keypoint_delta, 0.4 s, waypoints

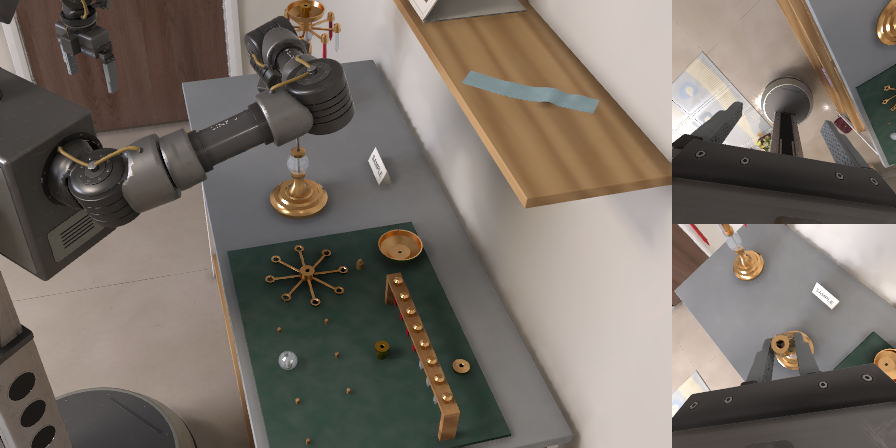R -74 1031 1514, 18 82 55, 95 0 -32, 28. L -503 948 1487, 0 100 0, 82 0 -57, 110. Base. Camera 1312, 1 68 74, 100 -1 0

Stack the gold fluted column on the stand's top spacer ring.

R501577500526501491474501509 L501500500500501501500501501 B500500500
